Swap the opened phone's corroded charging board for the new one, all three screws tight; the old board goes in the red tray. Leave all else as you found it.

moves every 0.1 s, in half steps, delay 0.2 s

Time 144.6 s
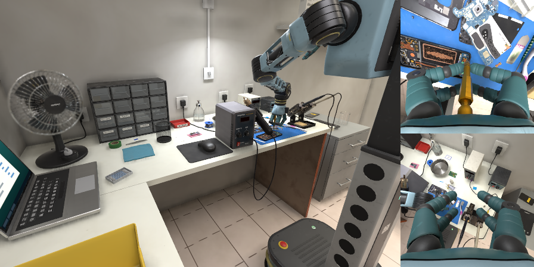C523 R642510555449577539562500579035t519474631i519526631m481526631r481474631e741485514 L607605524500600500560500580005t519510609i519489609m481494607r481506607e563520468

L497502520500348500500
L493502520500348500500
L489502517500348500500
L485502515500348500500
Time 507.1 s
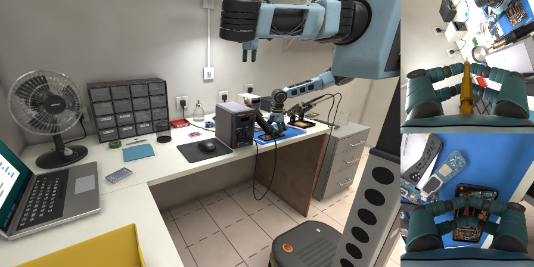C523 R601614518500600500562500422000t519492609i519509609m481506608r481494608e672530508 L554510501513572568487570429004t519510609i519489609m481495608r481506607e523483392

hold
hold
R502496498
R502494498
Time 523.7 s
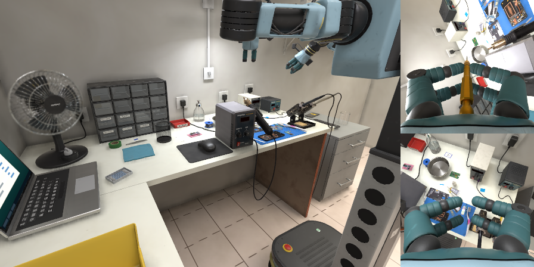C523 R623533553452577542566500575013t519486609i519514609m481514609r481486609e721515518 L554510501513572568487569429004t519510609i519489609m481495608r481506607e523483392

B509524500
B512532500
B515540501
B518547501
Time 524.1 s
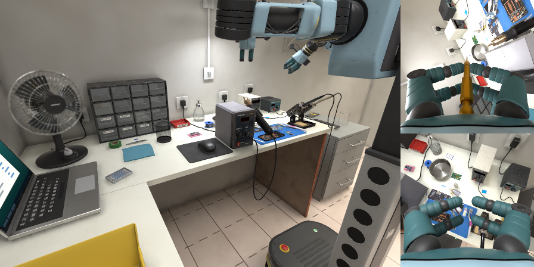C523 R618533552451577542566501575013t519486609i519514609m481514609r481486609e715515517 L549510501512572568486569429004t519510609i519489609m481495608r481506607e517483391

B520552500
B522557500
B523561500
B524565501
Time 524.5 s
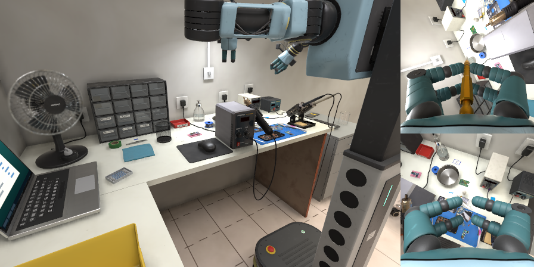C523 R594533550451577542566500575013t519486609i519514609m481514609r481486609e689515514 L525510498513572568487569429004t519510609i519489609m481495608r481506607e491483388

B525567501
B526568501
B526568500
B526568500
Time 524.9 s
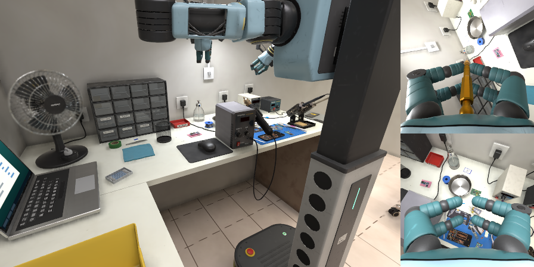C523 R565533547451577542566500575013t519486609i519514609m481514609r481486609e660515511 L496510495512572568487569429004t519510609i519489609m481495608r481506607e462483385

B525566500
B524562501
B522558501
B521554500
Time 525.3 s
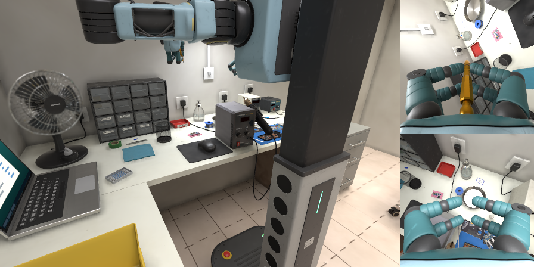C523 R539533544452577542566500575013t519486609i519514609m481514609r481486609e637515509 L470510492513572568487569429004t519510609i519489609m481495608r481506607e440483383

B518549500
B516542500
B513534501
B510527500
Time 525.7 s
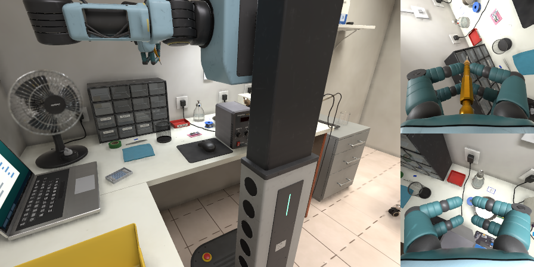C523 R515533541452577542566500575013t519486609i519514609m481514609r481486609e613515507 L446510489513572568487570429004t519510609i519489609m481495608r481506607e415483380

B507519500
B504511500
hold
hold
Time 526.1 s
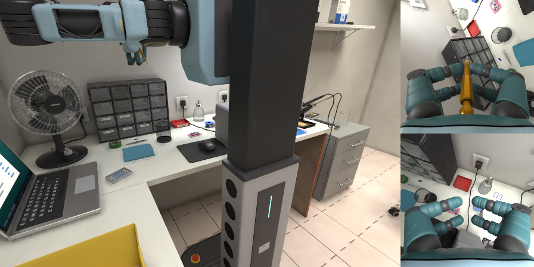C523 R501533540452577542566500575013t519486609i519514609m481514609r481486609e600515505 L432510488513572568487570429004t519510609i519489609m481495608r481506607e402483378

hold
hold
hold
R485534479489504491500
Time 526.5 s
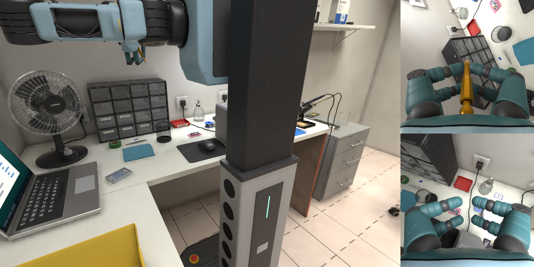C523 R502533540451577542566500576013t519486609i519514609m481514609r481486609e599515505 L433510488512572568487569429004t519510609i519489609m481495608r481506607e402483378

R473570458481510483500t500502499i500497498m500497498r500503498
R462598442472514476500t500501500i500499500m500499500r500501500
R458610435470516472500t500501499i500497498m500497498r500503498
R456612435468516470500t500503499i500495498m500495498r500504498
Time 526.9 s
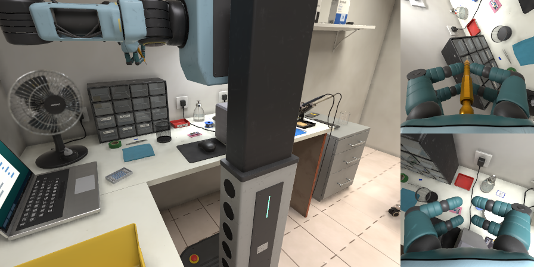C523 R500537538455580539567501574012t519486609i519514609m481514609r481486609e596517506 L432510488512572568487569429004t519510609i519489609m481495608r481506607e402483378

R456612433468516470500t500501500i500499500m500499500r500501500
R458612437468514472500t500502499i500498499m500498499r500502499e411532488
R462612440470514474500t500499501i500502502m500502502r500499502e417528483
R469612450472512476500
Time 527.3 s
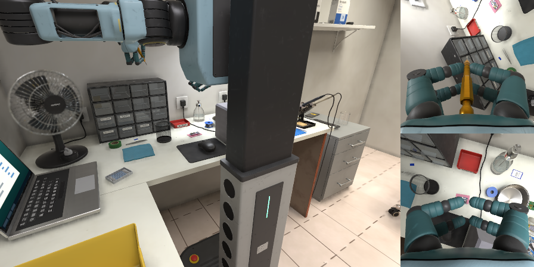C523 R492557526473593526574503567006t519488608i519510608m481510607r481489607e579526504 L432510488512572568487569429004t519510609i519489609m481495608r481506607e402483378

R477610461476512477500
R486608473481510481500r500499501
R493604484483510485500
R497602492485508489500
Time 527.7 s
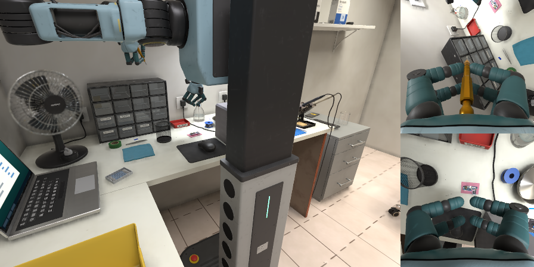C523 R487575519488599513579501561008t519488609i519512609m481512609r481489609e568530501 L432510488512572568487569429004t519510609i519489609m481495608r481506607e402483378

R500600496487506489500
R502602498487506491500
R502596500489506491500
R502568502e471502488
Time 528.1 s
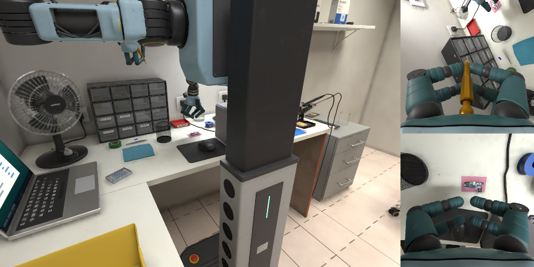C523 R486592517497600504582500558008t519488609i519512609m481512609r481488609e562533497 L432510488512572568487569429004t519510609i519489609m481495608r481506607e402483378

hold
R504512502500500500500
R504502500
Li501508494
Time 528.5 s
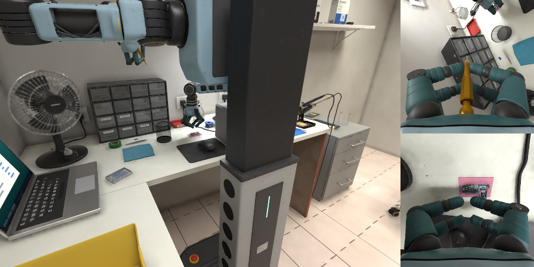C523 R486603517500600500583500556008t519488609i519512609m481512609r481488609e558533495 L432510488512572568487569429004t519510609i519489609m481495608r481506607e402483378

hold
R502508500
R502522498
R504538498
R504546498500498500500
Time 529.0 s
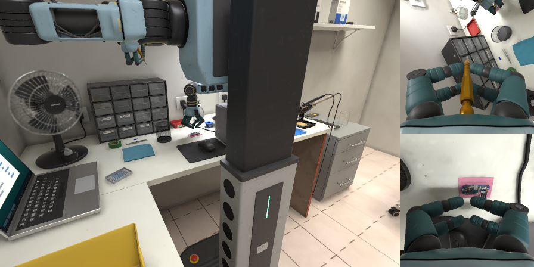C523 R486604517500600500583500556008t519488609i519512609m481512609r481488609e558533495 L432510488512572568487569429004t519510609i519489609m481495608r481506607e402483378

R504544498
R504536498
R504526498
R504520498
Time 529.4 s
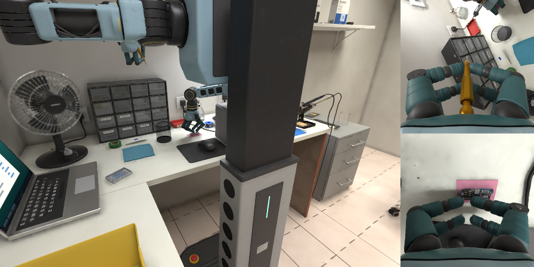C523 R486610517501600500583499556008t519488609i519512609m481512609r481488609e555534493 L432510488512572568487569429004t519510609i519489609m481495608r481506607e402483378

R504514498
hold
hold
R502502500
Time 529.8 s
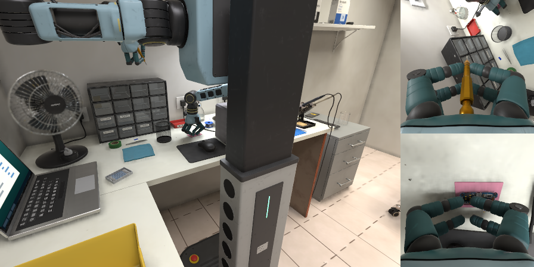C523 R486614517501600500582499557008t519488609i519512609m481512609r481488609e555535492 L432510488512572568487569429004t519510609i519489609m481495608r481506607e402483378

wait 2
Rt500505500i500496501m500495500r500505500
hold
Ri500496501m500495500r500505500
Rt500501500i500496501m500495500r500505500
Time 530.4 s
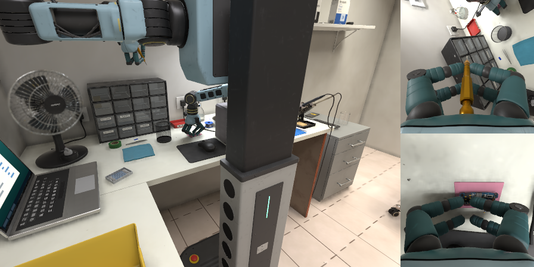C523 R486614517501600500582499557004t519490609i519510608m481510609r481490609e555535492 L432510487512572568487570429004t519510609i519489609m481495608r481506607e402483378

Rt500501499i500498498m500498498r500502498
Rt500503497i500496496m500496496r500504496
Ri500496496
Rt500505498i500494496m500495496r500505496
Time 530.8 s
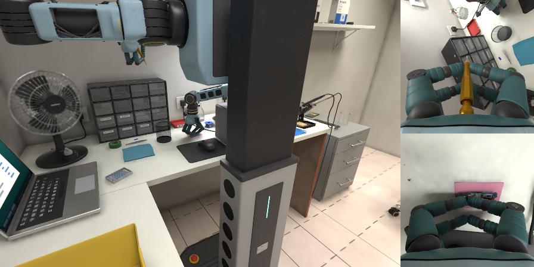C523 R486614517500600500582499557000t519491609i519508609m481507609r481493609e555535492 L432510487512572568487570429004t519510609i519489609m481495608r481506607e402483378

Rt500505498i500493496m500494496r500506496
Ri500492495
hold
Rt500506496i500491493m500493495r500507495
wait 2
R504496500
R504488500
R502474500
R502460500
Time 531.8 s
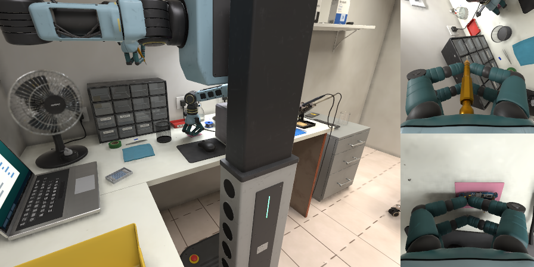C523 R486614517501600500582499557000t519492609i519509609m481506608r481495608e555535492 L432510487512572568487569429004t519510609i519489609m481495608r481506607e402483378

R502444500
R502428498502498502500
R502406498507488508500e536486530
R504388498513474511500
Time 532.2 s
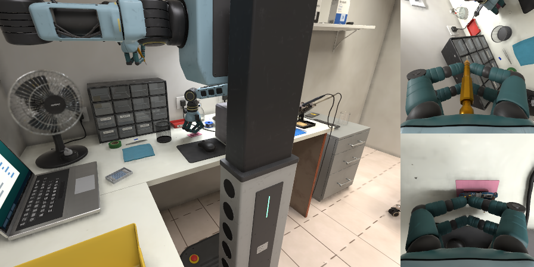C523 R486609517500600500582499557000t519492609i519509609m481506608r481495608e557534493 L432510488512572568487570429004t519510609i519489609m481495608r481506607e402483378

R506372498523458519500
R506360498530446522500
R508352497536432524500
R512352501541422521500i500490493e571452543
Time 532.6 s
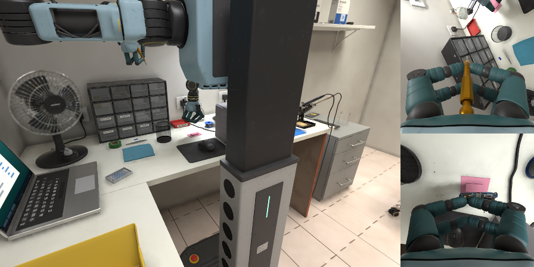C523 R486590517493599508573500568000t519492609i519509609m481506608r481495608e568531499 L432510488513572568487570429004t519510609i519489609m481495608r481506607e402483378

R518356507547410513500e567440546
R525364514552400503500e563430546
R531374518556392492500e561426542
R533384522559390484500e560426536
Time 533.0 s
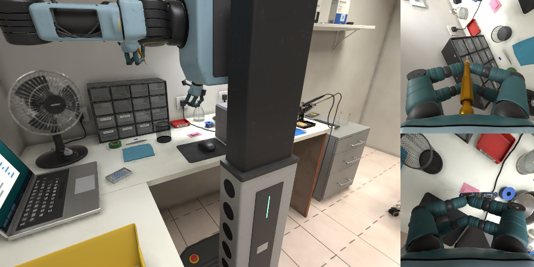C523 R487569518477595522545490589000t519492609i519509609m481506608r481495608e576526504 L432510487513572568487570429004t519510609i519489609m481495608r481506607e402483378

R536396524561390478500e556424530
R536406524562392472500e554424525
R536418526562394464500
R536428526564396460500
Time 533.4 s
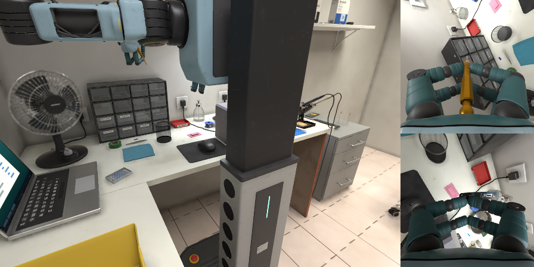C523 R492550521465587534489460591000t519492609i519509609m481506608r481495608e586515510 L432510488512572568487570429004t519510609i519489609m481495608r481506607e402483378

R536432526563398456500
R534440524561404458500i500489491
R525456516544430469500
hold
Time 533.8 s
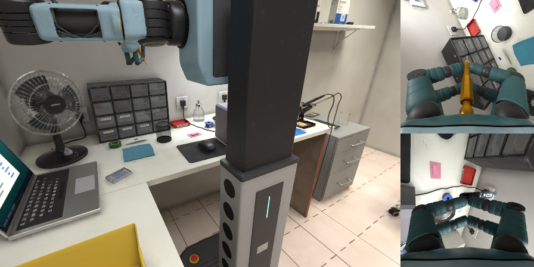C523 R497538525460582542436443551000t519493609i519509610m481506608r481495608e594504513 L432510488512572568487570429004t519510609i519489609m481495608r481506607e402483378

R506490504
R502496500504496498500
R502498500
hold
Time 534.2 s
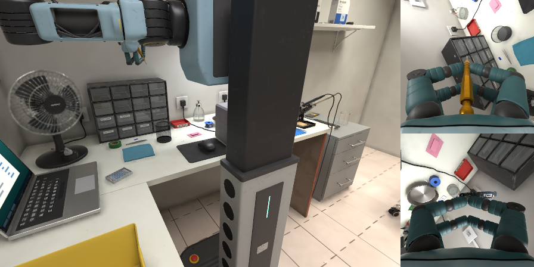C523 R500533528458579545418446518000t519492609i519509610m481506608r481495608e598499512 L432510488512572568487569429004t519510609i519489609m481495608r481506607e402483378

hold
hold
hold
B498496500
B496489500
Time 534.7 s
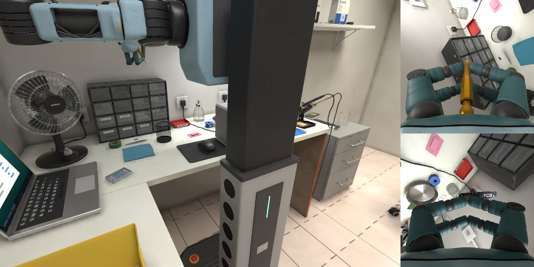C523 R500532528458579545417446517000t519492609i519509610m481506608r481495608e598499512 L432510488512572568487569429004t519510609i519489609m481495608r481506607e402483378

B493480500
B490471500
B486463500
B483456500
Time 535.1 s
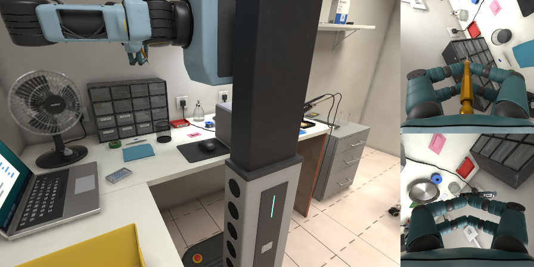C523 R505533528458579545417447517000t519492609i519509610m481506608r481495608e603499513 L437510488513572568487570429004t519510609i519489609m481495608r481506607e406483379

B481450500
B479445500
B478440500
B476436500
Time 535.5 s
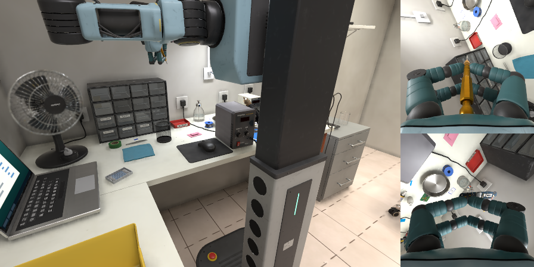C523 R526532530458579545417446517000t519492609i519509610m481506608r481495608e622499515 L458510490512572568487570429004t519510609i519489609m481495608r481506607e425483381

Rt500505497i500489490 B475433500
B474431499
B474430499
B474431500
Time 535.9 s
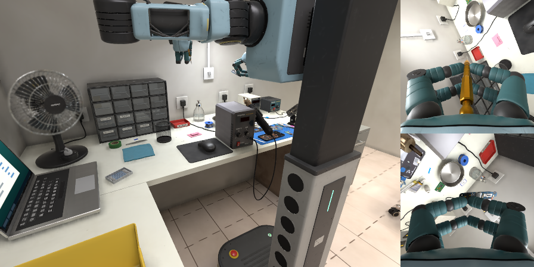C523 R558533534458579545417446517000t519492609i519509609m481506608r481495608e656499519 L490510494512572568487569429004t519510609i519489609m481495608r481506607e460483385

B475433500
B476435500
Lt500495497i501509493 B477438500
B478443500
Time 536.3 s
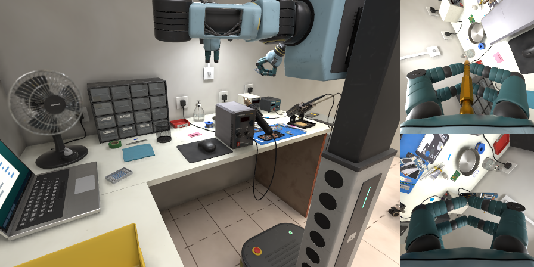C523 R584532537458579545418446517000t519492609i519509609m481506608r481495608e679499521 L517510497512572568487569429004t519510609i519489609m481495608r481506607e482483387

B481449500
B483455500
B486462500
B489470500
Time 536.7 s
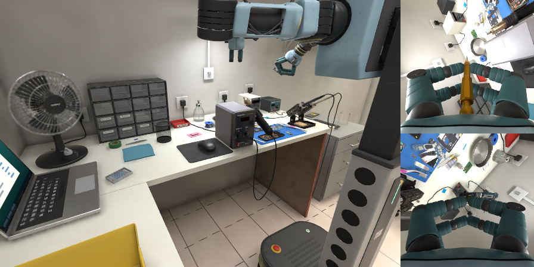C523 R609532540458579545418446517000t519492609i519509609m481506608r481495608e704499524 L542510500512572568487569429004t519510609i519489609m481495608r481506607e508483390

B492478500
B495486500
hold
hold
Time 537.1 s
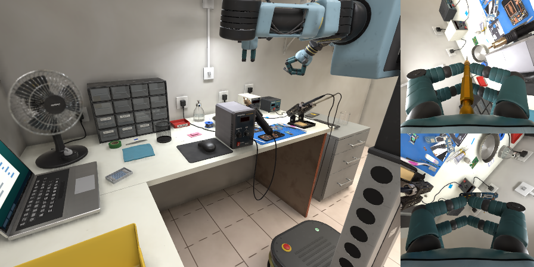C523 R621533542458579545418446517000t519492609i519509609m481506608r481495608e718499526 L554510502512572568487569429004t519510609i519489609m481495608r481506607e522483392

hold
hold
hold
hold
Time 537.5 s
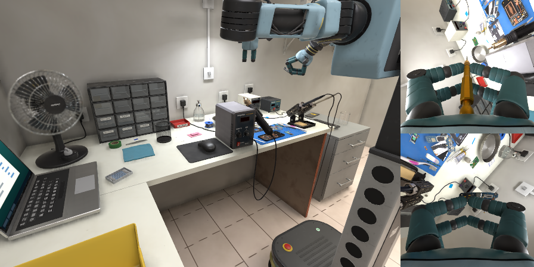C523 R621533542458579545417446517000t519492609i519509609m481506608r481495608e720499526 L553510501513572568487569429004t519510609i519489609m481495608r481506607e523483392

hold
hold
hold
R491528489495468492500
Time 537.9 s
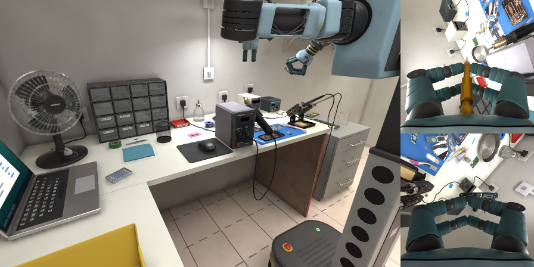C523 R622533542458579545417446517000t519492609i519509609m481506608r481495608e720499526 L554510501512572568487569429004t519510609i519489609m481495608r481506607e523483392

R485558481493434482500
R478584475488408477500
R474592472488398475500
R472594470490394475500
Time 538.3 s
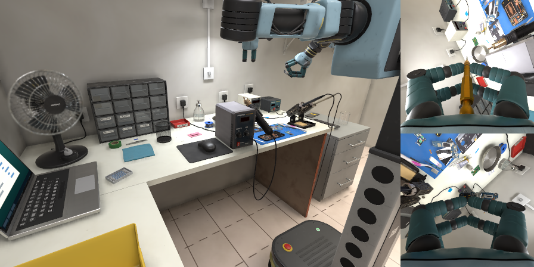C523 R619540539454583531412453496000t519492610i519508608m481506608r481495608e721500526 L554510501512572568487569429004t519510609i519489609m481495608r481506607e523483392

R470594470492392472500
R468594468496392472500t500506495i500491494
R468594468502392472500t500506495i500493497m500492495r500508495
R468594466506392472500
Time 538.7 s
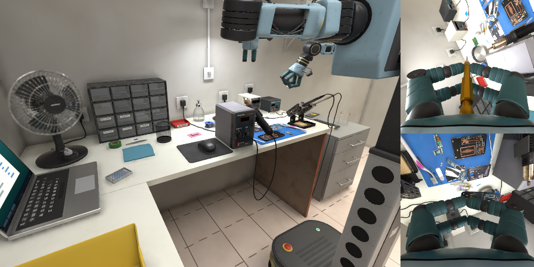C523 R615553535457590504419464455000t519494609i519504605m481506608r481495608e717502527 L554510502512572568487569429004t519510609i519489609m481495608r481506607e523483392

R470594466512394473500e392520507
R470594464516394475500i500494497m500492494r500508494e390518501
R470594464521394479500e391518493
R470594464523394482500e395522485
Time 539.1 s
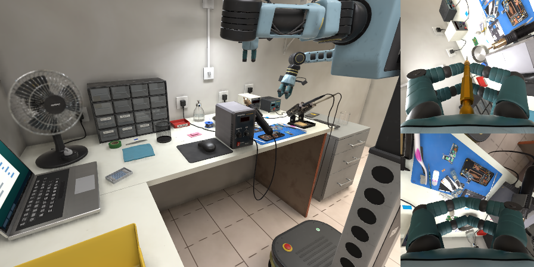C523 R610571529478596486459478411000t519494608i519504606m481505608r481495608e697506529 L554510501512572568487569429004t519510609i519489609m481495608r481506607e523483392

R470596464525394484500t500504497i500496498m500493495r500506495e400520478
R472598464527396488500t500500499i500501501m500499499r500501499
R474598466527400490500i500502501m500500499r500500499
R480594473524422494500t500500499i500502501
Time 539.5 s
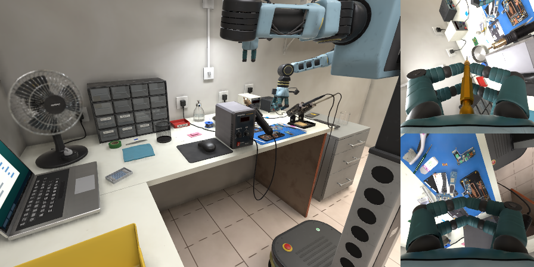C523 R605586523495599490514491401000t519493609i519504606m481506608r481494608e681510526 L554510501512572568487569429004t519510609i519489609m481495608r481506607e523483392

R487590481518448497500
R493584490510472499500m500499499r500501499
R500576496
R502554498t500502499i500499500m500498498r500502498
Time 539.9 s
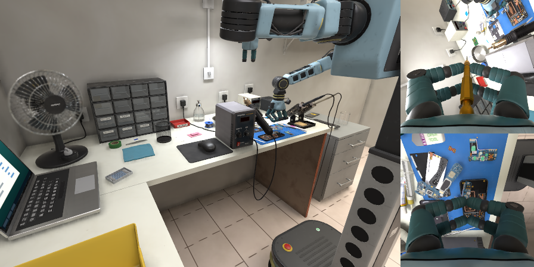C523 R602600520500600499546499411000t519492609i519506607m481507608r481493608e673514522 L554510501512572568487569429004t519510609i519489609m481495608r481506607e523483392

Rt500504497i500495497m500494496r500506496
Rt500506496i500493496m500492494r500508494
Rt500502499i500497499m500497498r500503498
Rt500499500i500501501m500501500r500499500
